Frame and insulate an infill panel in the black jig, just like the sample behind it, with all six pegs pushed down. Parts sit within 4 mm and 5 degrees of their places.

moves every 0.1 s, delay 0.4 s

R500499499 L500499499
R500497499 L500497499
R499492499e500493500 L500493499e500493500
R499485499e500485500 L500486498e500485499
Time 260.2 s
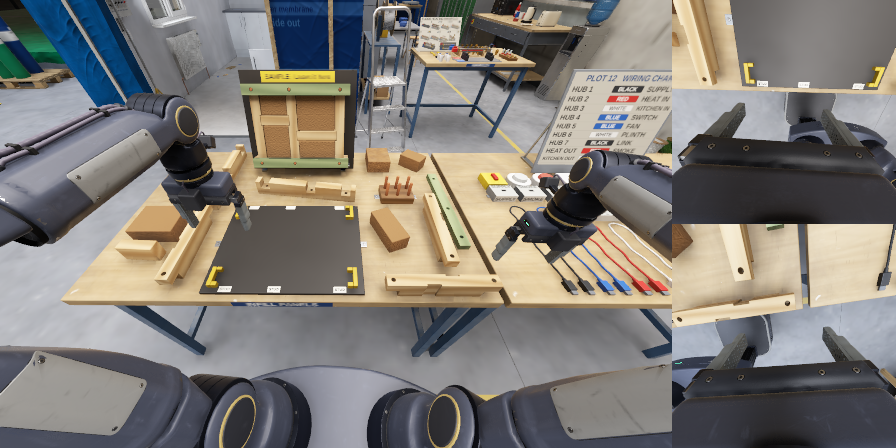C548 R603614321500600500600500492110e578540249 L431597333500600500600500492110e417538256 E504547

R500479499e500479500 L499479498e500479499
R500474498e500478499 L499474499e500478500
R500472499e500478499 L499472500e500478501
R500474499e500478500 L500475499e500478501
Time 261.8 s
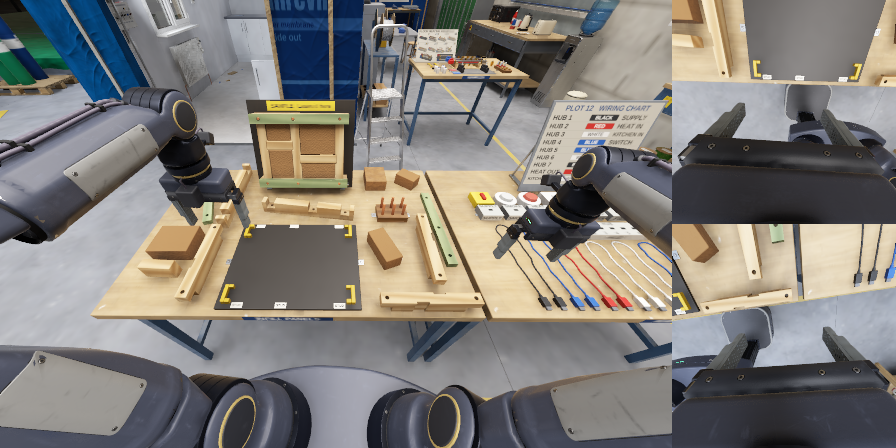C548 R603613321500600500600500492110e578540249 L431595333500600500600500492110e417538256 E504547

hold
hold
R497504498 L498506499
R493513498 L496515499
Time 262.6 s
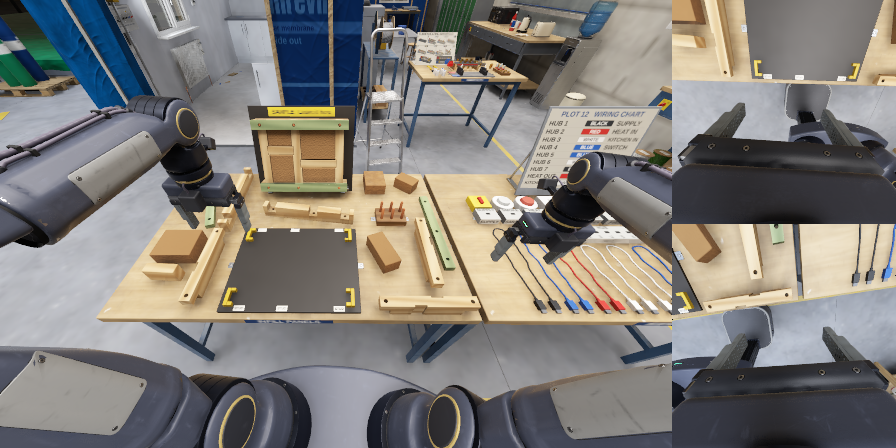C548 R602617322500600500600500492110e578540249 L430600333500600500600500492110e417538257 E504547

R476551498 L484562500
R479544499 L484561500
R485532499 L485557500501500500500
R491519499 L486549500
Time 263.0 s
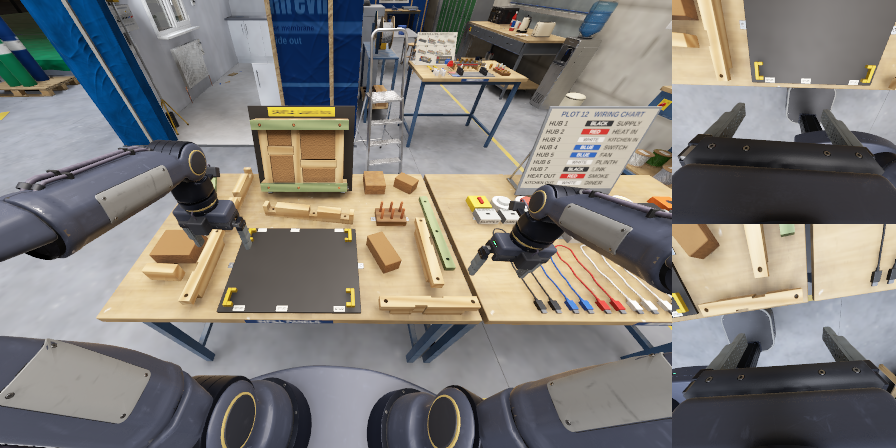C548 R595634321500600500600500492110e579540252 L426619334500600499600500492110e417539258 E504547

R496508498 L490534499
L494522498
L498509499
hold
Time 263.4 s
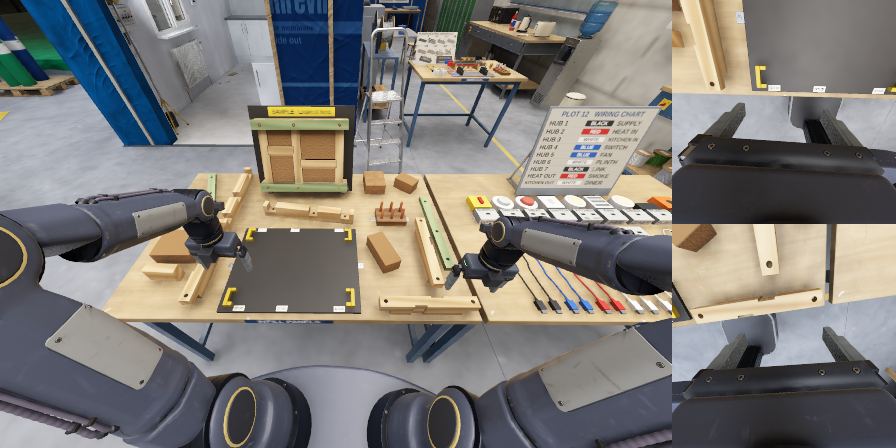C548 R587651321500600500600500492110e581543261 L419646334500600500600500492110e416541271 E504547

hold
hold
hold
hold
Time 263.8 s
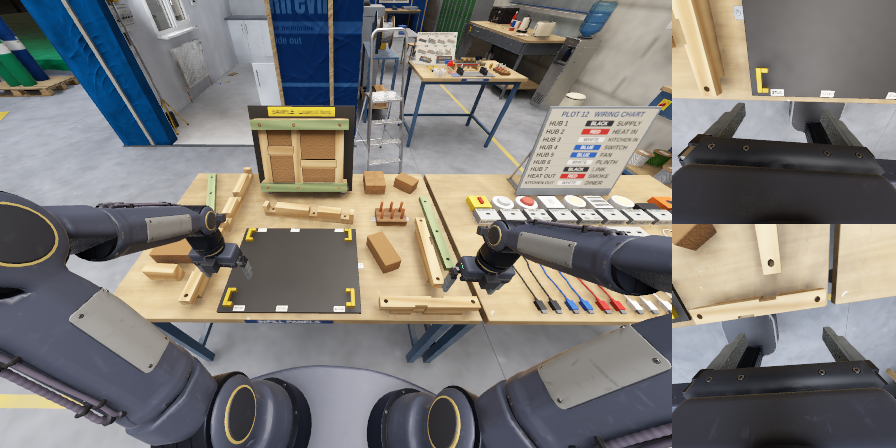C548 R586652321500600500600500492110e581543261 L417652334500600500600500492110e416542275 E504547

R500498499
hold
L499499498
hold
L500499499
B501500500
B508502500
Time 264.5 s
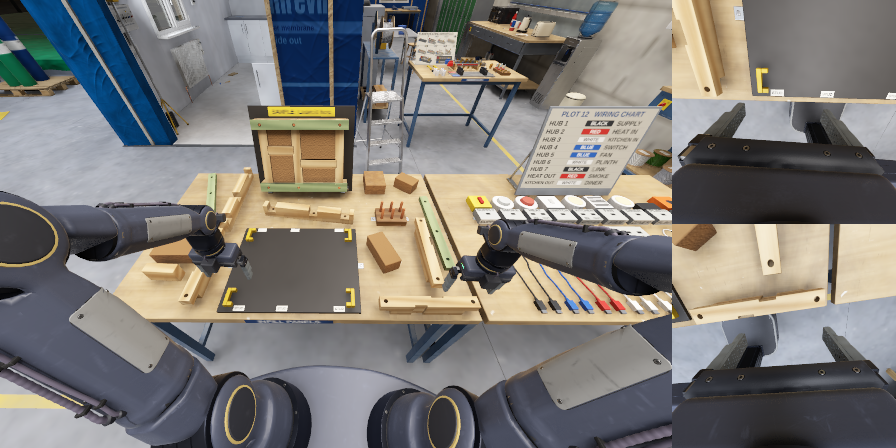C548 R586652321500600500600500492110e581543261 L417652334500600500600500492110e416542275 E504547

B520505500
R499500501 B535508500
B547511501
B555513501
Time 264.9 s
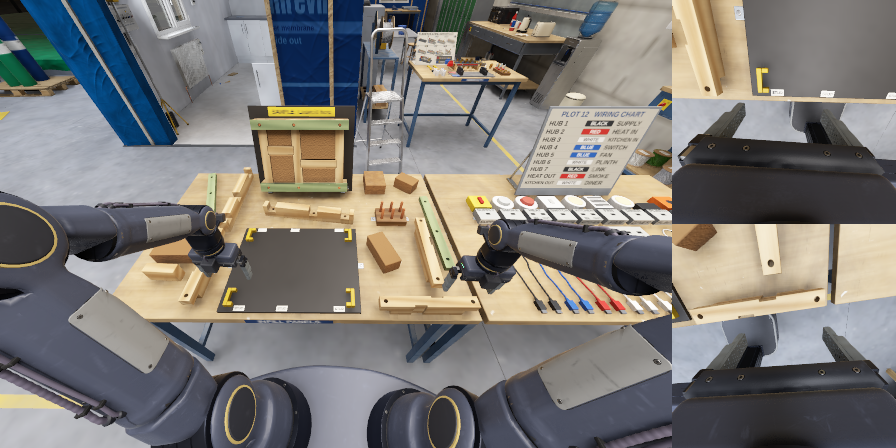C548 R586652321500600500600500492110e581543261 L417652334500600500600500492110e416542275 E504547

B558514501
B558513501
B552512500
B544510500
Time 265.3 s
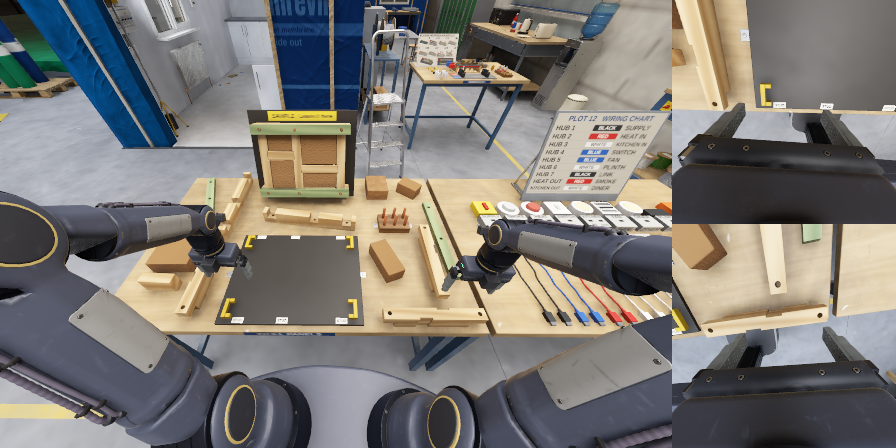C548 R586652321500600500600500492110e580543265 L417652335500600500600500492110e415542278 E504547

B531507500
B515504501
hold
hold
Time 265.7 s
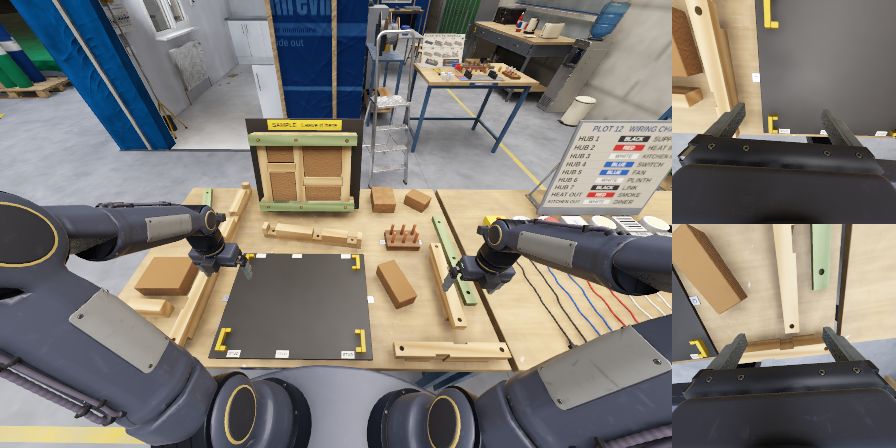C548 R586652321500600500600500492110e581543262 L417652334500600500600500492110e416542276 E504547

hold
hold
hold
hold
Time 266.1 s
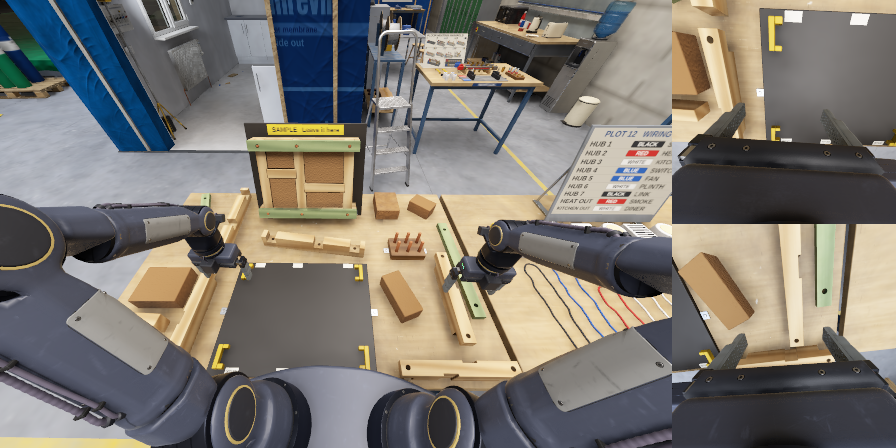C548 R586651320500600500600500492110e581543260 L417652334500600500600500492110e416542274 E504547

hold
L505501505500496500460
L513503513500490500460
L524506526500481500460
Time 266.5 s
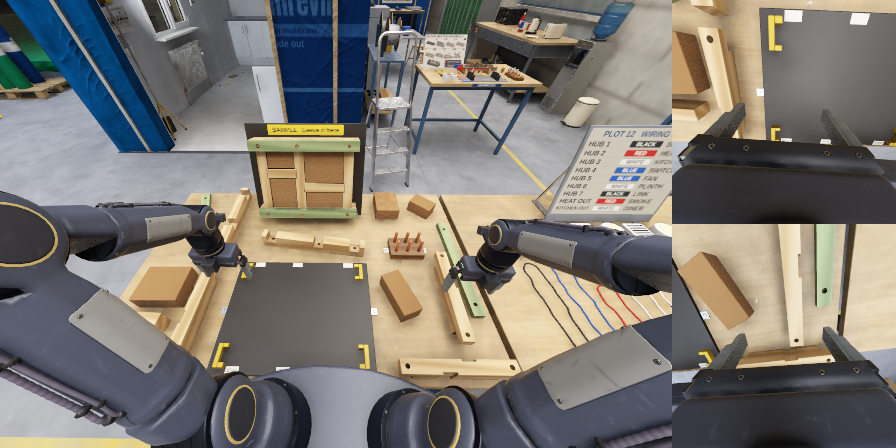C548 R586652321500600500600500492110e581543261 L417652334500600500600500492110e416542275 E504547

L534508537500472500500
L541510545500467500500
L546511550501463500460
L547512550501462500472
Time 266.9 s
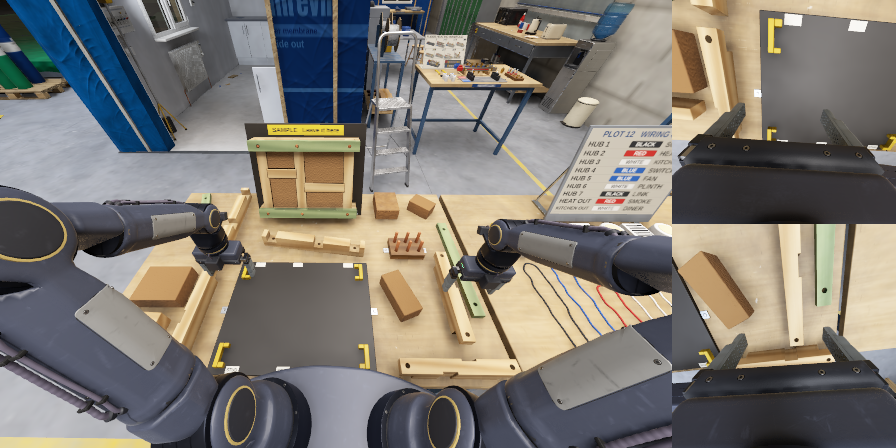C548 R586652321500600500600500492110e581543261 L421653338500600500600500503110e418544281 E504547

L547512551501462500500
L547512552501462499500
L546512551501463499500
L545514549501463500500
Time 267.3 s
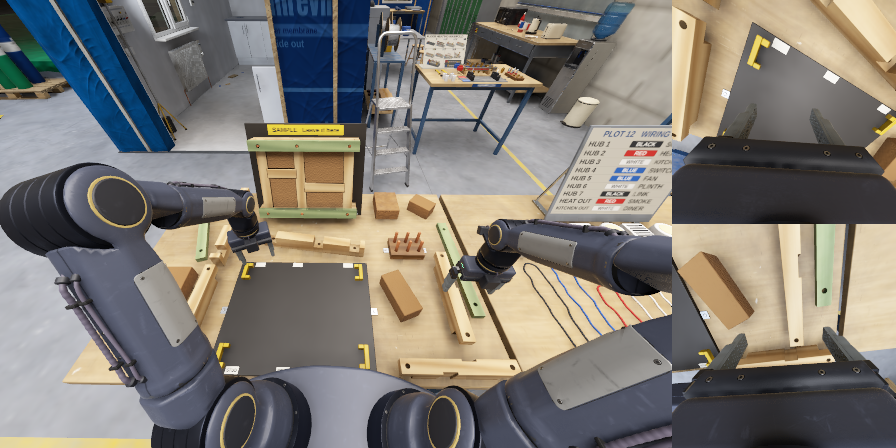C548 R586652321500600500600500492110e581543261 L438657358500600500587501549070e430550300 E504547

L543518547501465500500
L531522535501474500500
L519524522501483500500
L508522510501491499500
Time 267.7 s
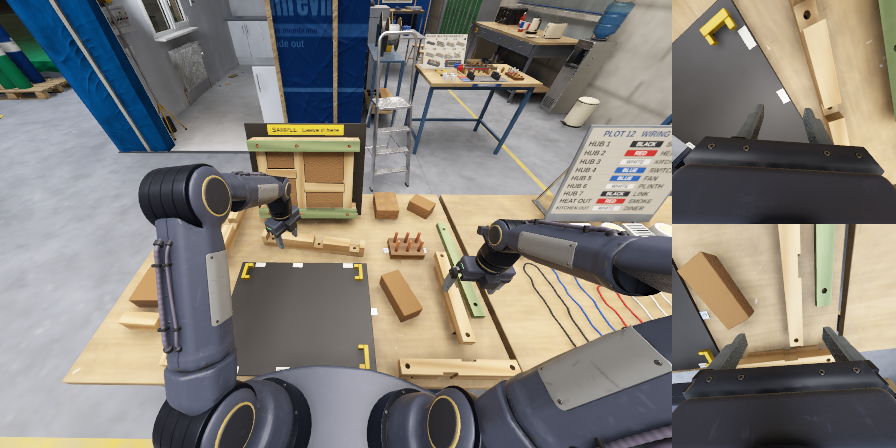C548 R586652321500600500600500492110e581543261 L459663379500600500548500588056e448564316 E504547

L501516502
L498508499
hold
hold
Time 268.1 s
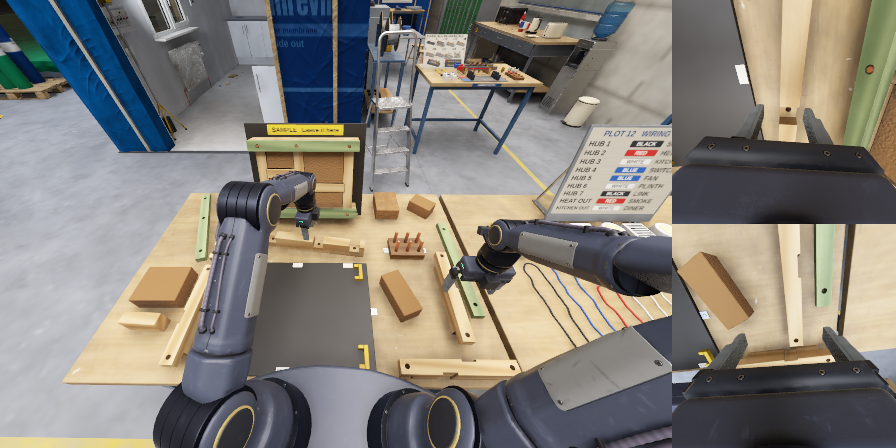C548 R586652321500600500600500492110e581543260 L470671392499600500518501598056e456576324 E504547

hold
hold
hold
hold
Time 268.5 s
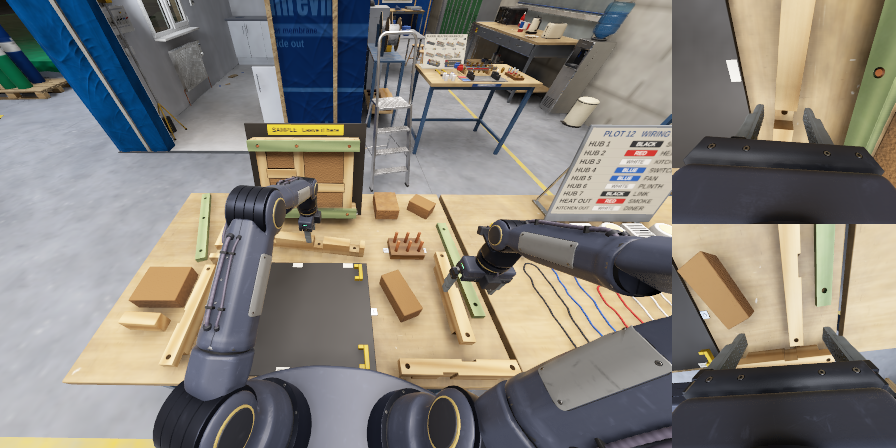C548 R586652321500600500600500492110e581543260 L471676392500600500515500599056e457578325 E504547

L498500500
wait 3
L500503499
L500509500500501501500
L500519501
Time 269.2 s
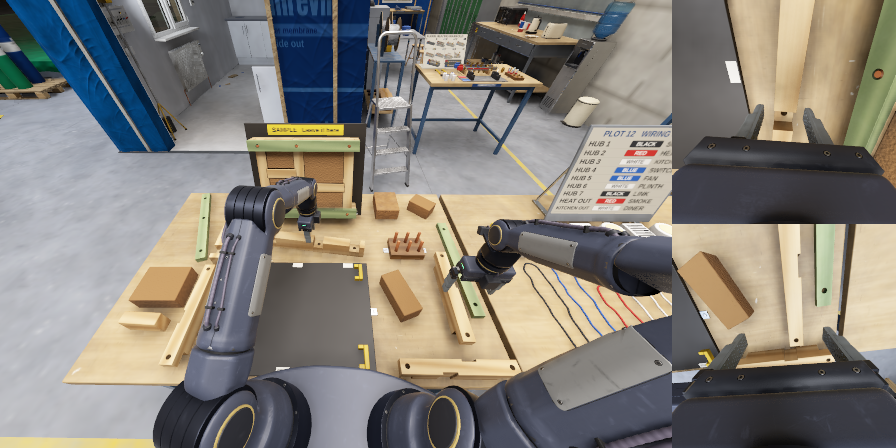C548 R586652321500600500600500492110e581543260 L470676393500600500515500599056e457579325 E504547

L500525501
L499526499
L499521499
L499516499
L500511499500500500469
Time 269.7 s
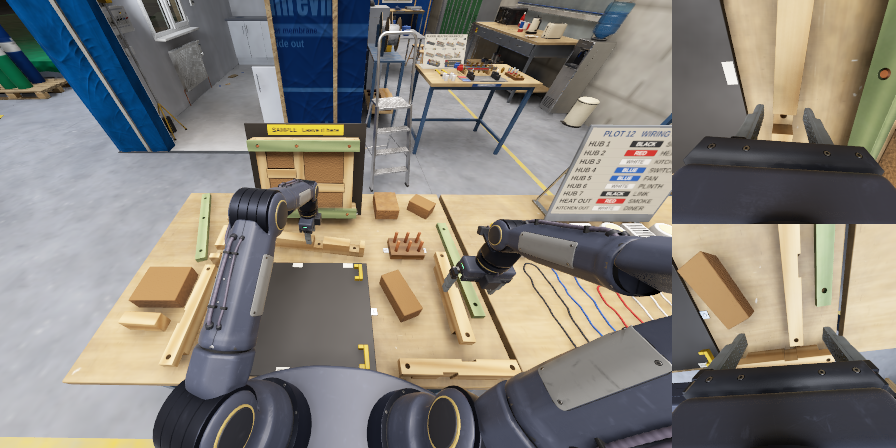C548 R586652321500600500600500492110e581543260 L471682393499600500516500599056e458583328 E504547

L500505499
hold
hold
hold
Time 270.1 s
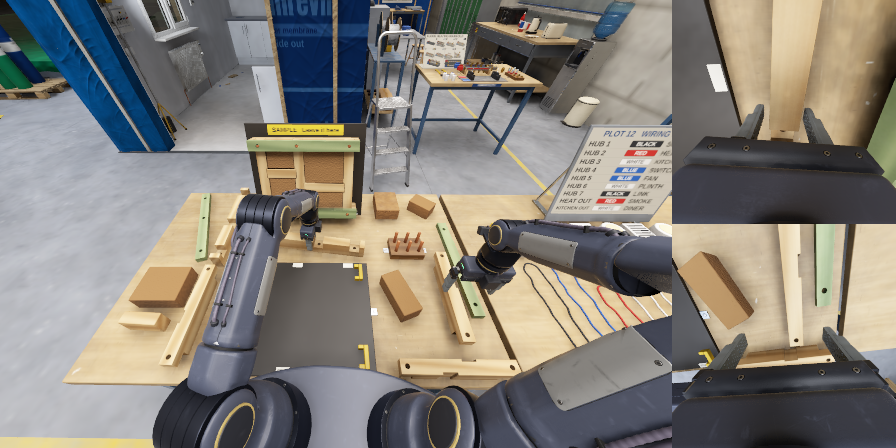C548 R586652321500600500600500492110e581543260 L471690393499600500516500599056e458588329 E504547

hold
L499498499500500500490
L499492499500500500490
L499483499
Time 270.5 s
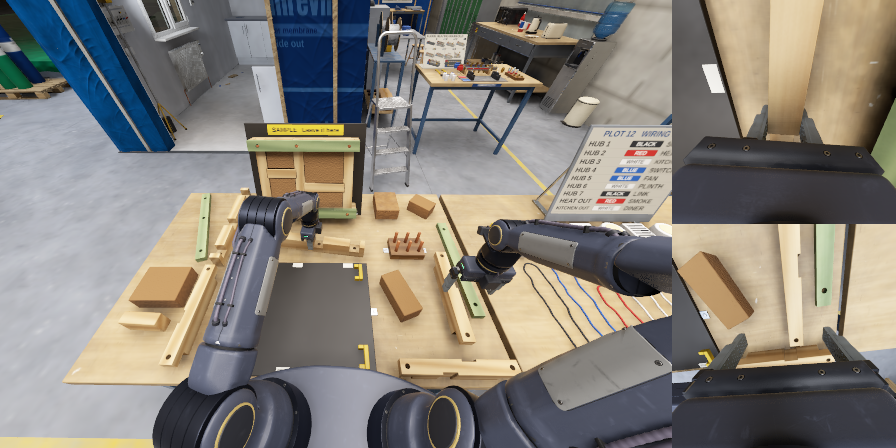C548 R586652321500600500600500492110e581543260 L471691393499600500516500599038e458588329 E504547

L500474499
L500467499
L499466499
L499465499
L499459497500502499500
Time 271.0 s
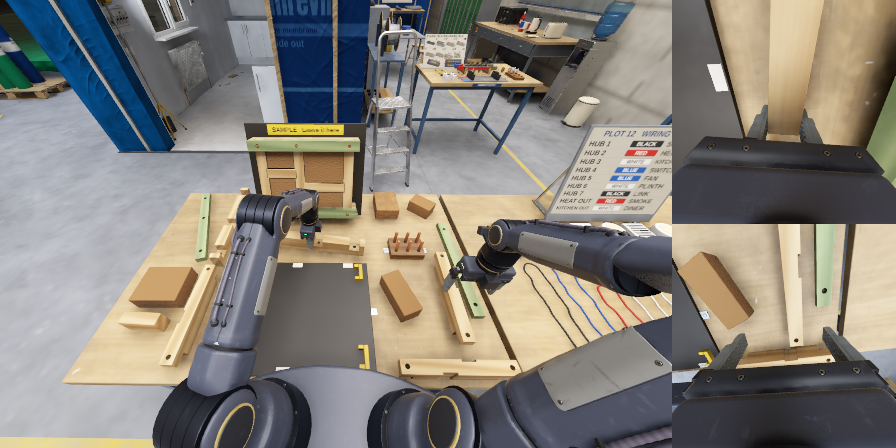C548 R586652321500600500600500492110e581543260 L471686393499600500516500599038e458585328 E504547

L499452492500506499500
L496455480500516500500
L495465469500527500500
L494480468500534500500
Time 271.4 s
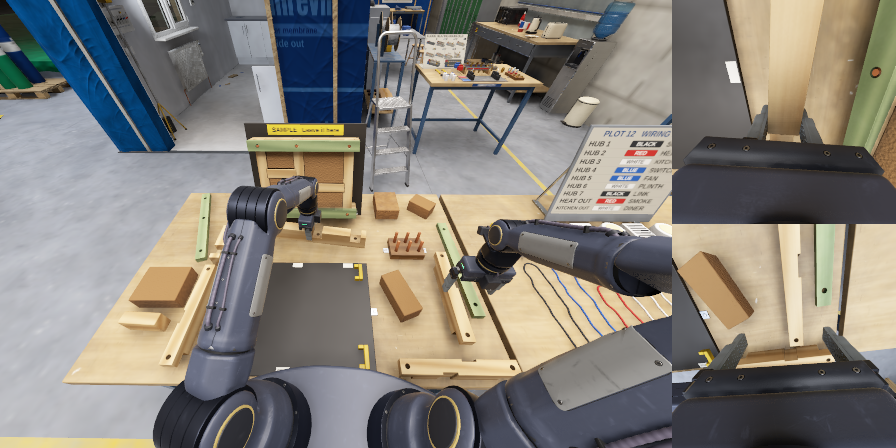C548 R586652321500600500600500492110e581543260 L471673393499600500516500599038e458579325 E504547

L496492474500537500500
L497499480499537500500
L497499483499537500500
L497498485500537500500
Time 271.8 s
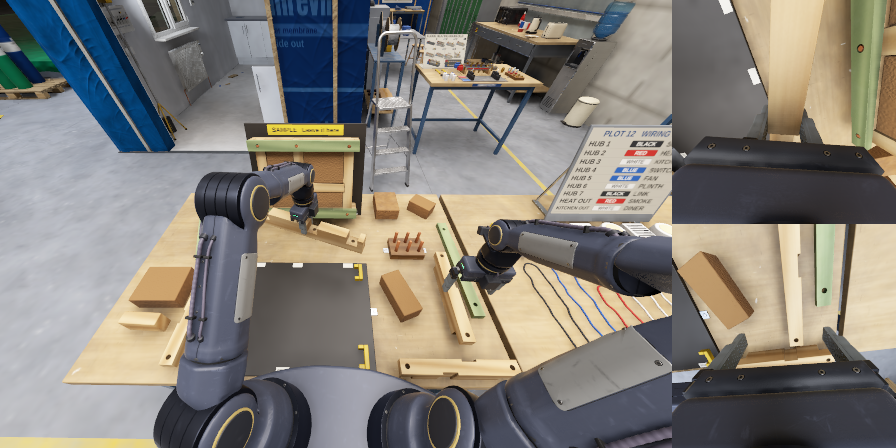C548 R586652321500600500600500492110e581543261 L469657383500600501550500587038e451562315 E504547

L497498486500537500500
L498498487500536500500
L498498489499536500500
L498498489499537500500
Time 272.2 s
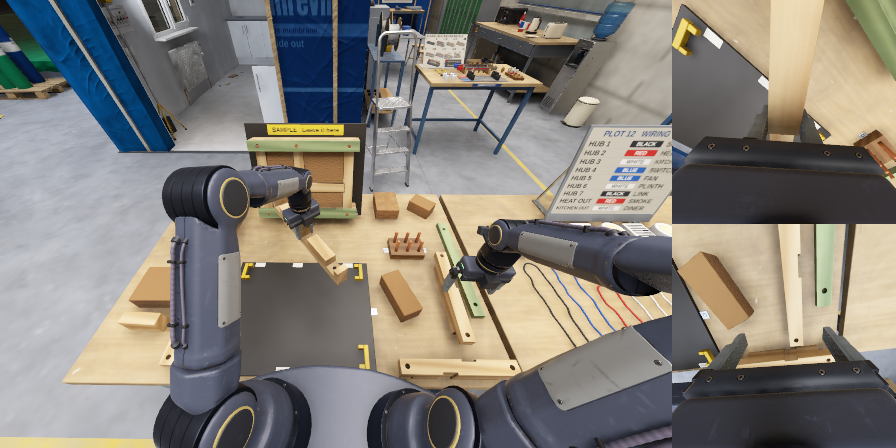C548 R586652321500600500600500492110e581543260 L468657376500600500588500547038e445558311 E504547

L497499490500537500500
L498499489500537500500e484500498
L498499490500537500500
L498499490500536500500
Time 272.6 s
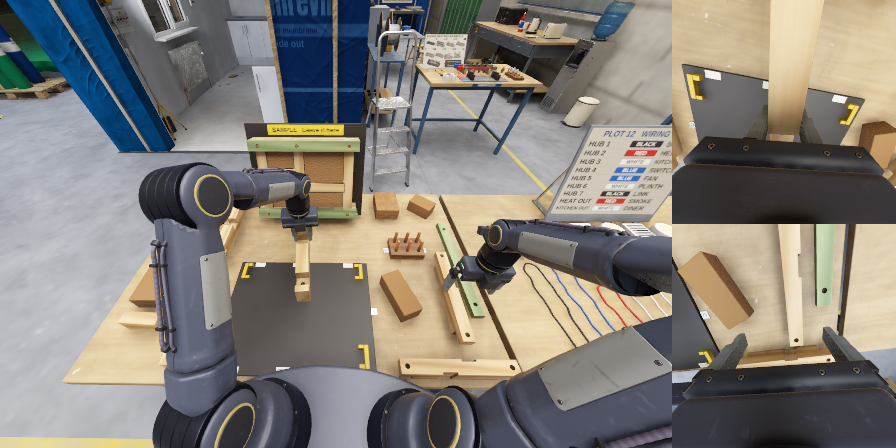C548 R586652321500600500600500492110e581543260 L467657371499600500600500495038e440557310 E504547

L498501490500537500500
L499503490500537500500
L498506490500538500500
L498509491500536500500
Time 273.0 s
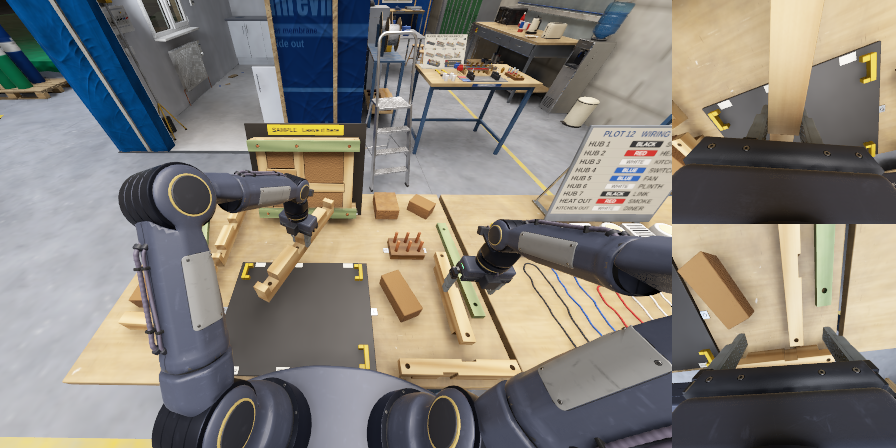C548 R586652321500600500600500492110e581543260 L466657367500600500582500443038e434557309 E504547

L498513490500536500500
L499524490500534500500
L499532492500529500500
L499532495499517500500
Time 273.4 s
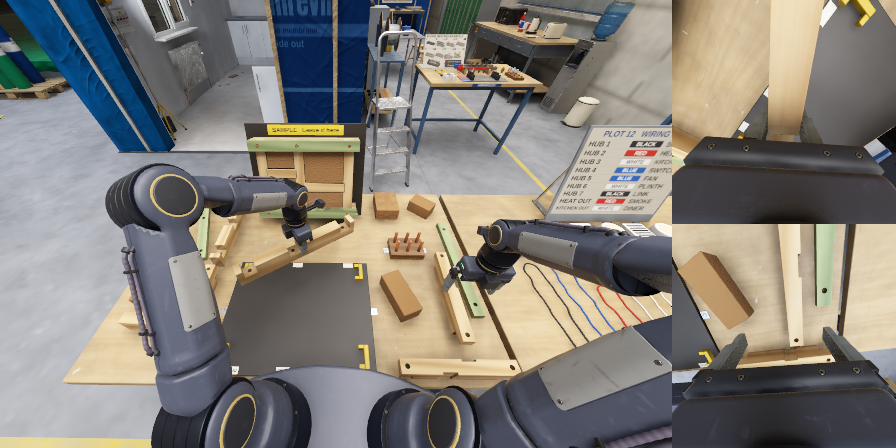C548 R586652321500600500600500492110e581543261 L466660364500600501540501408038e429558309 E504547

L499526497500507500500
L499519498
L499514499
L500507499
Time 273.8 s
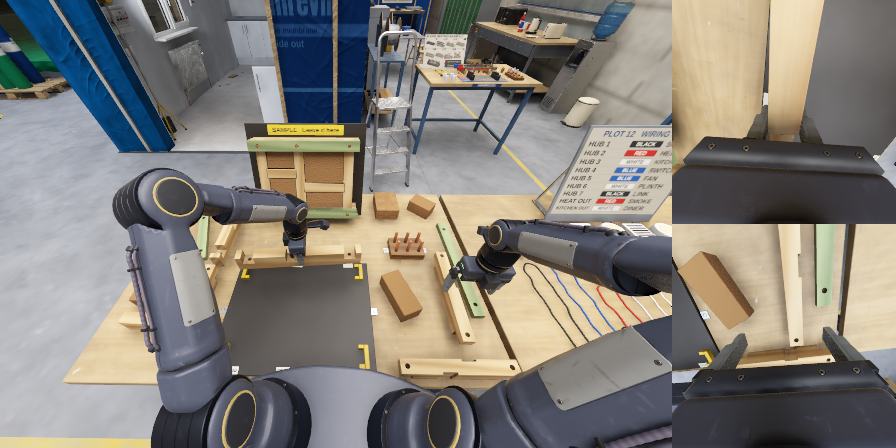C548 R586652321500600500600500492110e581543261 L465672361500600500500500400038e427564314 E504547

L500501499
hold
L499498499500501500500
hold
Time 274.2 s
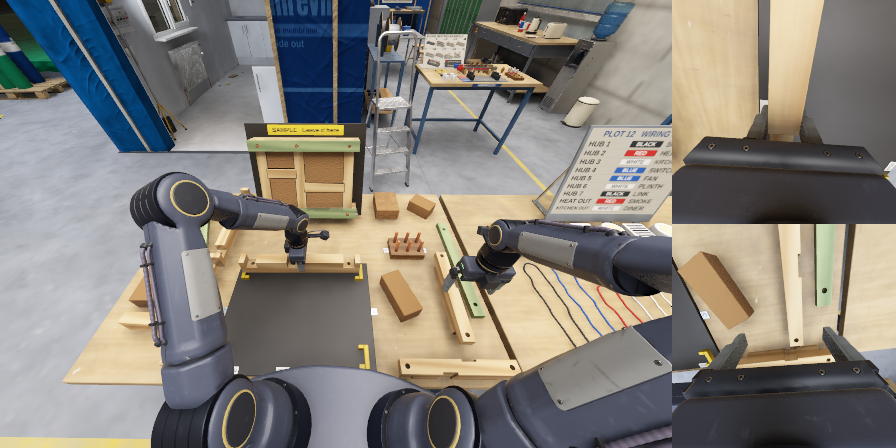C548 R586652321500600500600500492110e581543261 L465679361500600500499500400038e428567316 E504547

hold
L500498499
hold
hold
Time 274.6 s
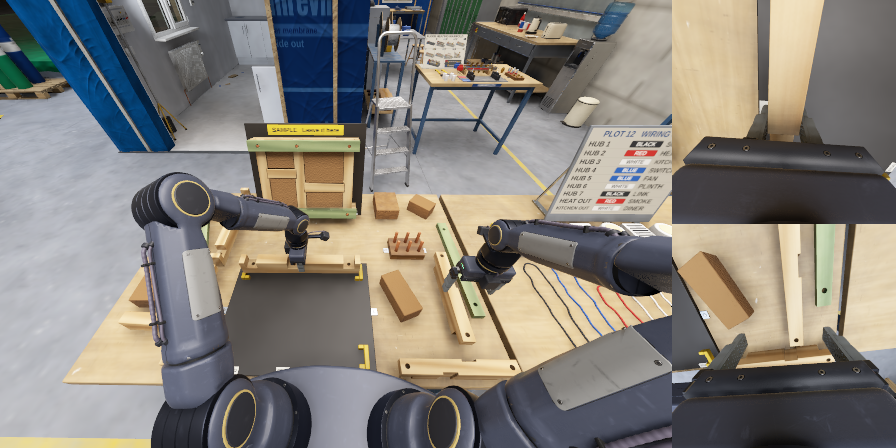C548 R586652321500600500600500492110e581543260 L465679361500600500498500400038e428567317 E504547

hold
L500504499500501500500
L501509500
L500509500
L500505500
L499503499
L499504498
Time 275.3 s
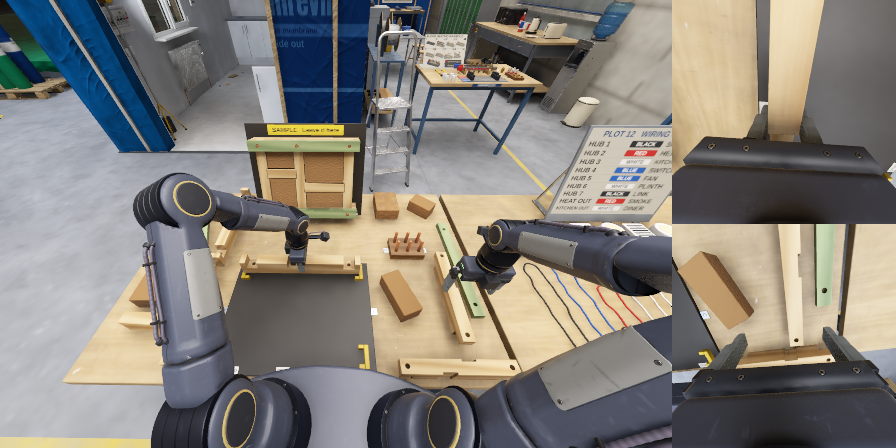C548 R586652321500600500600500492110e581543261 L465682361500600500497500400038e429568318 E504547

L500506498
L500507499
L500507500
L499505499
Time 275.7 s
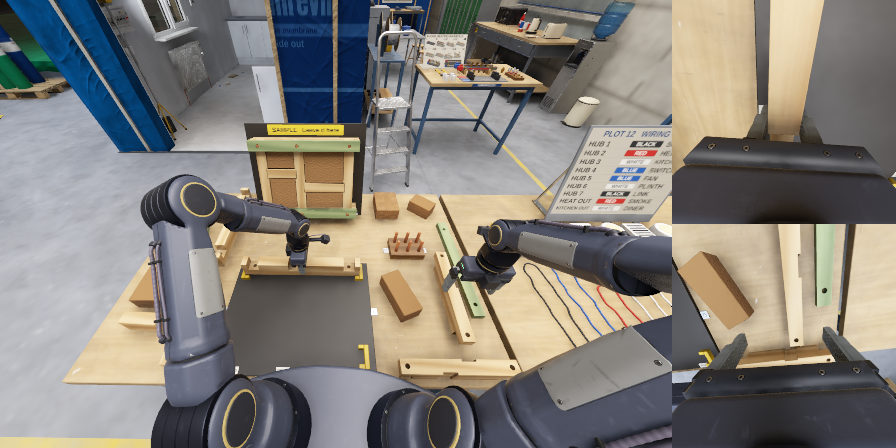C548 R586652321500600500600500492110e581543260 L465684361500600500497500400038e429570319 E504547

L500502499
L500500499
L500499499
hold
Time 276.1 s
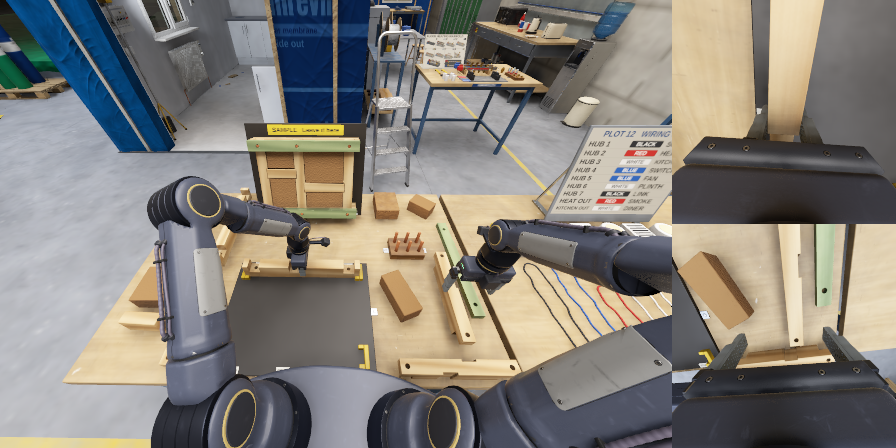C548 R586652321500600500600500492110e581543260 L465688361500600500497500400038e430572320 E504547

L500500499500500500513
hold
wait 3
L499499499
L499498499
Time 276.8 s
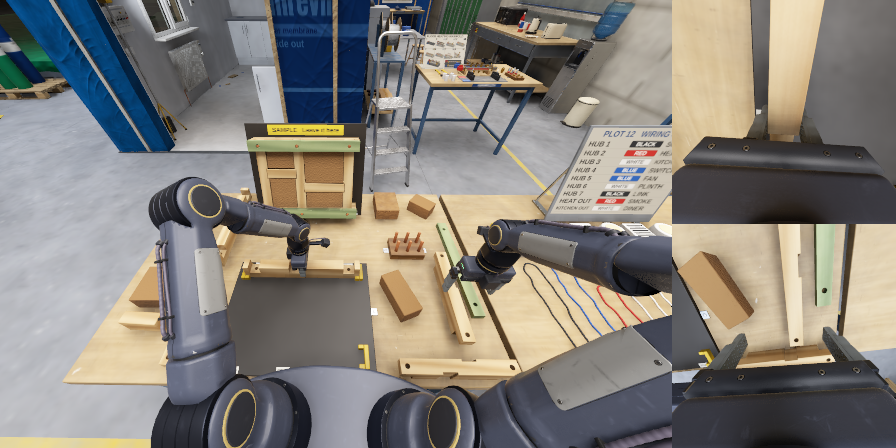C548 R586652321500600500600500492110e581543261 L466688361501600500497500400039e430572321 E504547

L499492499
L500485499
L500477499
L498472498500499500500
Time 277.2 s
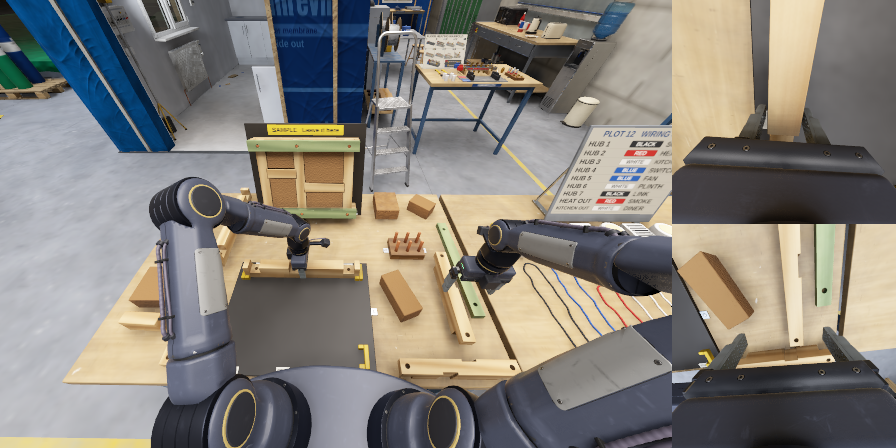C548 R586652321500600500600500492110e581543261 L466688361500600500497500400051e430572321 E504547

L492468494500493500500
L484468490500486500500
L472469484500476500500
L463475479499468500500
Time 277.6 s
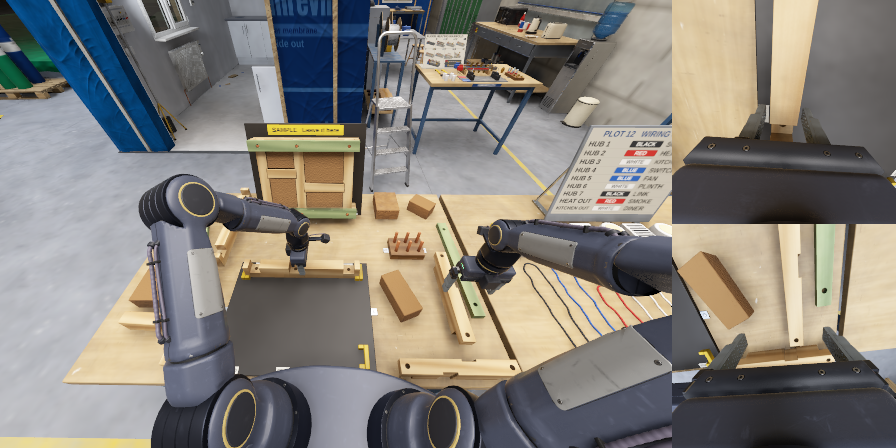C548 R586652321500600500600500492110e581543261 L465680361500600500498500400051e428567317 E504547

L459478477500463500500
L459481476500463500500
L459483476500464500500
L459484477499464500500
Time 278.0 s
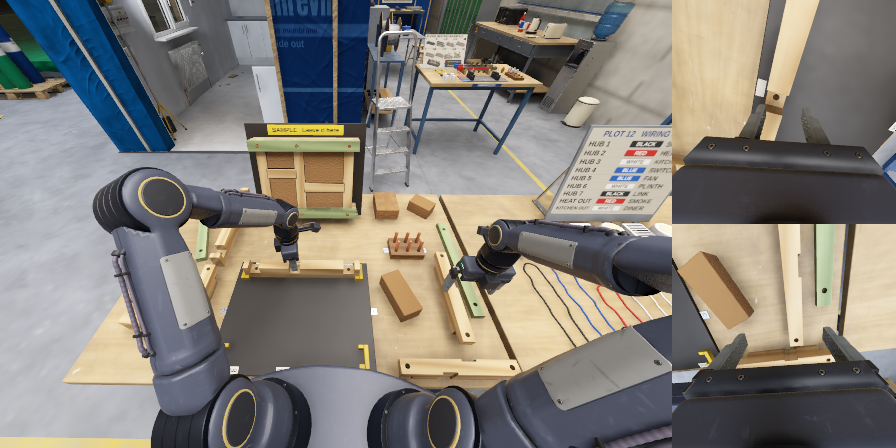C548 R586652321500600500600500492110e581543261 L457669356500600500523500403051e424560309 E504547

L460484477499464500500
L459484477500463500500
L461484477500464500500
L465485479499468500500
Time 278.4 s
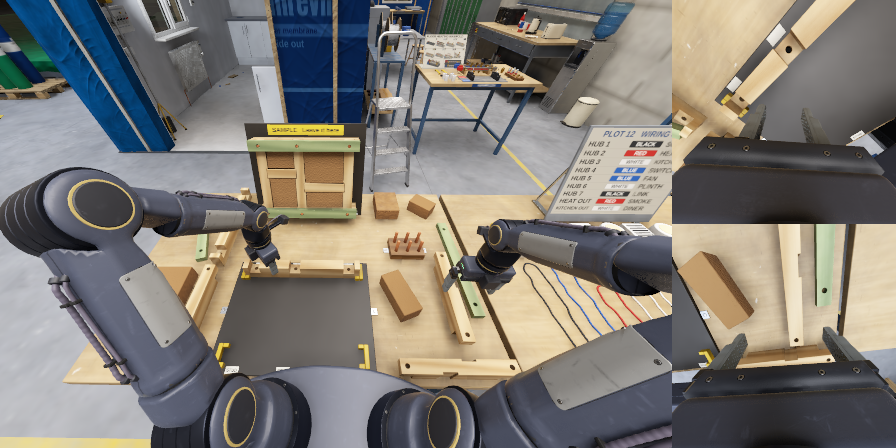C548 R586652321500600500600500492110e581543261 L438660346500600501574500433051e418548291 E504547

L472489484499476501500
L482493489500485501500
L492496494500493500500
hold
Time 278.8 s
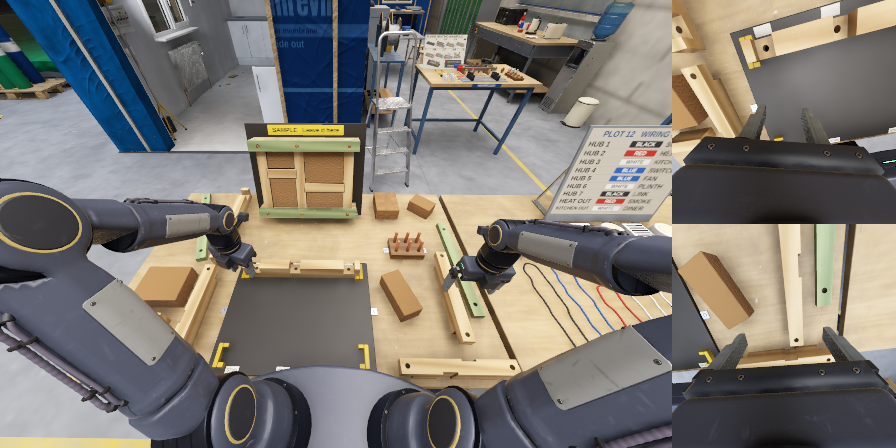C548 R586652321500600500600500492110e581543261 L422654337501600501598500478051e416543278 E504547

hold
L500500500
B501500500
B508500502
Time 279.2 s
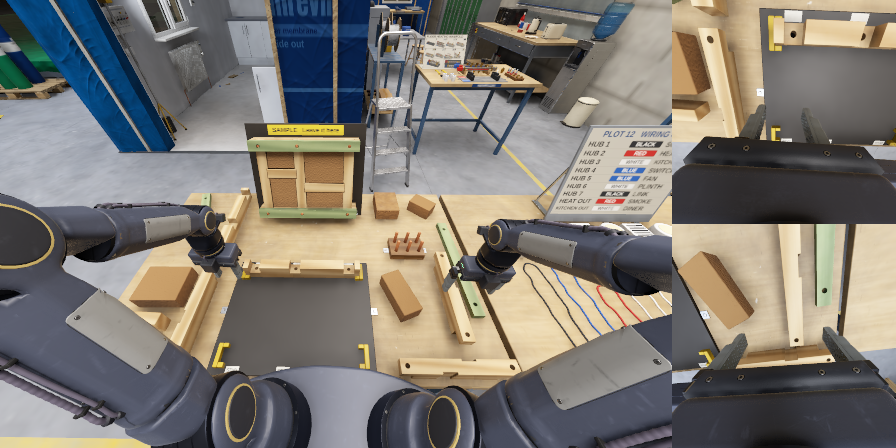C548 R586652321500600500600500492110e581543261 L417652334500600500600500492051e415542275 E504547

B520500507
B535500512
B548500515
R500501503 B556500518
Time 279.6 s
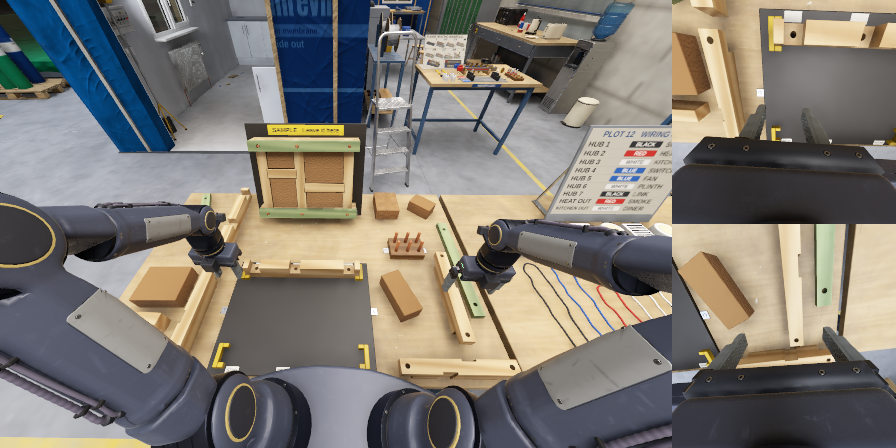C548 R586652321500600500600500492110e581543262 L417652335500600501600500492051e415542276 E504547

B561501520
B563501521
B559501519
B552500517
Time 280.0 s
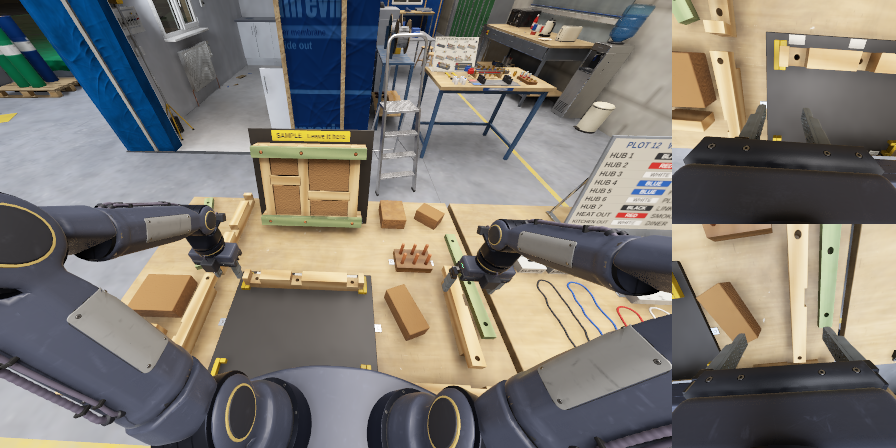C548 R586652321500600500600500492110e581543258 L417652335500600500600500492051e415542273 E504547

B542500514
B531500510
B516500505
hold
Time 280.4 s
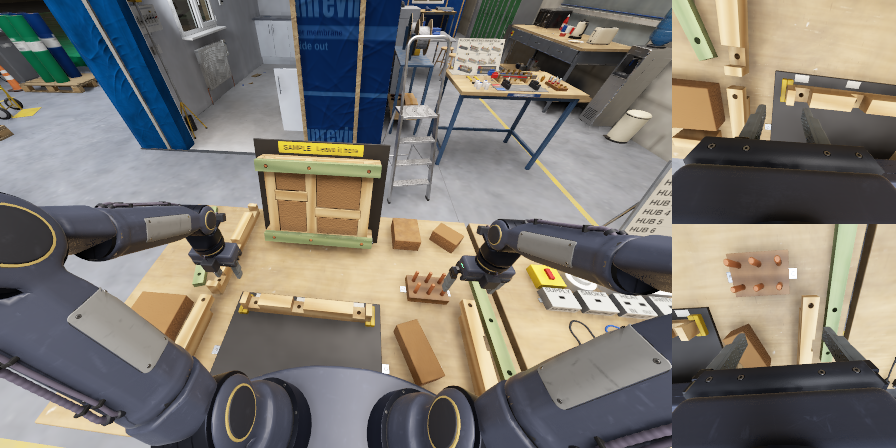C548 R586652321500600500600500492110e581543257 L417652334500600500600500492051e415542272 E504547

hold
hold
hold
hold
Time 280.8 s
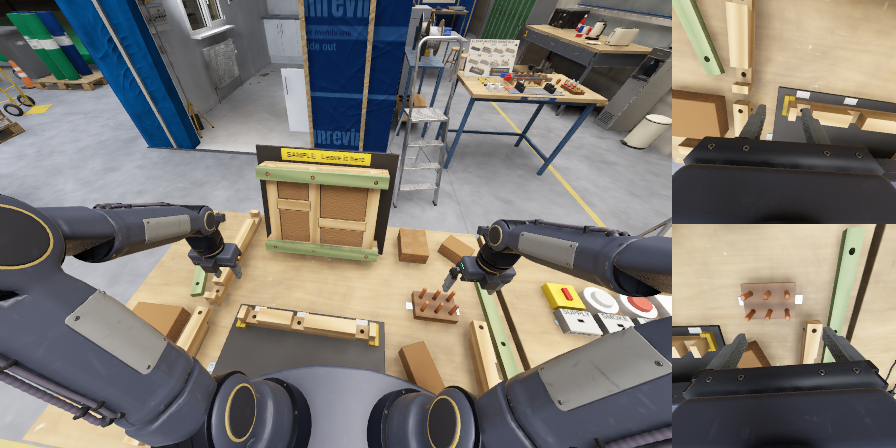C548 R586652320500600500600500492110e581543260 L417652334500600500600500492051e415542273 E504547

hold
L500499498
hold
hold
